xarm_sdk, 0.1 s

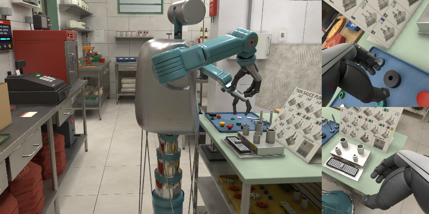R 258 -323 334, -35 43 -83, 94 13 -33, 40, tips 15 19 125, 21 74 125, 4 74 125. L 434 246 101, 0 -1 -100, -97 26 0, 42, tips 15 -19 125, 23 -76 126, 6 -76 126. Base. Camera -53 -1414 529, 1 97 -23, 100 -1 0
right.set_servo_cartesian([258.3, -322.8, 334.3, -158.4, -26.7, 87.6])
right.set_gripper_position(356)
right.move_thumb(15.2, 19.0, 124.6)
right.move_index(21.1, 74.4, 125.1)
right.move_middle(4.2, 74.0, 124.9)
left.set_servo_cartesian([433.5, 245.6, 100.5, -179.8, -0.2, -105.2])
left.set_gripper_position(371)
left.move_thumb(15.0, -18.8, 124.6)
left.move_index(23.4, -75.7, 126.0)
left.move_middle(6.4, -75.6, 125.5)
base.move(0.0, 0.0, 0.0)

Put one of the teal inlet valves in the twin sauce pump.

right.set_servo_cartesian([258.5, -322.9, 334.2, -158.4, -26.7, 87.6])
right.move_thumb(15.3, 19.1, 124.6)
right.move_index(21.1, 73.9, 125.2)
right.move_middle(4.1, 73.6, 124.2)
left.set_servo_cartesian([440.9, 288.0, 84.1, -180.1, 0.2, -96.8])
left.set_gripper_position(373)
left.move_thumb(15.2, -18.5, 124.6)
left.move_index(23.4, -75.8, 126.0)
left.move_middle(6.3, -75.7, 125.5)
base.move(-0.2, 0.2, 0.0)
